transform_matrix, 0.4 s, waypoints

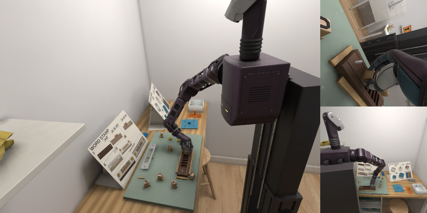R 250 -274 64, 1 49 -87, -97 21 10, 20, tips 12 21 105, 19 54 105, 5 54 105, -9 36 47, -18 35 42. Base. Camera 324 617 835, 6 -89 -45, -99 -1 -11
matrix: -0.235 -0.972 0.012 0.250 -0.848 0.210 0.487 -0.274 -0.476 0.104 -0.873 0.064; gripper: 0.020; thumb: 0.012 0.021 0.105; index: 0.019 0.054 0.105; middle: 0.005 0.054 0.105; ring: -0.009 0.036 0.047; little: -0.018 0.035 0.042
base: 0.000 0.000 0.000

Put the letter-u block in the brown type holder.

matrix: -0.239 -0.971 0.021 0.252 -0.848 0.219 0.482 -0.273 -0.473 0.098 -0.876 0.074; gripper: 0.042; thumb: 0.013 0.010 0.105; index: 0.020 0.065 0.106; middle: 0.005 0.066 0.105; ring: -0.009 0.033 0.050; little: -0.018 0.033 0.046
